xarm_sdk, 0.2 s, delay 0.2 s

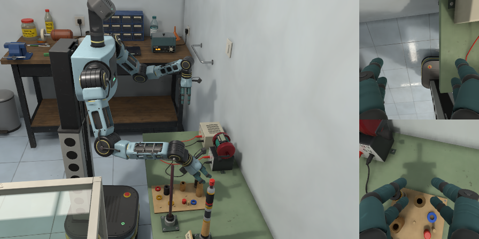R 549 -375 868, 59 24 -77, 37 -93 0, 38, tips 19 -27 131, 19 27 131, -19 27 131, -19 -27 131. L 496 255 930, 0 0 -100, 0 -100 0, 112, tips 19 66 131, 19 -66 131, -19 -66 131, -19 66 131. Base. Camera 357 -1455 1810, 6 85 -52, 100 -4 5
right.set_servo_cartesian([549.3, -375.4, 868.2, 180.0, -39.8, 21.9])
right.set_gripper_position(291)
right.move_thumb(18.6, -27.3, 131.1)
right.move_index(18.6, 27.1, 131.0)
right.move_middle(-18.6, 27.3, 131.0)
right.move_ring(-18.6, -26.6, 130.8)
left.set_servo_cartesian([496.4, 254.5, 930.2, -180.0, 0.1, 0.0])
left.set_gripper_position(850)
left.move_thumb(18.6, 66.1, 131.0)
left.move_index(18.6, -66.1, 131.0)
left.move_middle(-18.6, -66.1, 131.0)
left.move_ring(-18.6, 66.1, 131.0)
base.move(0.0, 0.0, 0.0)

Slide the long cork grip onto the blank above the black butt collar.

right.set_servo_cartesian([549.4, -375.8, 841.2, 180.0, -39.9, 21.9])
right.set_gripper_position(287)
right.move_thumb(18.6, -26.7, 131.0)
right.move_index(18.6, 26.7, 130.9)
right.move_middle(-18.6, 27.4, 131.1)
right.move_ring(-18.6, -27.0, 130.9)
left.set_servo_cartesian([496.6, 254.4, 930.2, -180.0, 0.1, 0.1])
base.move(0.0, -0.1, 0.0)
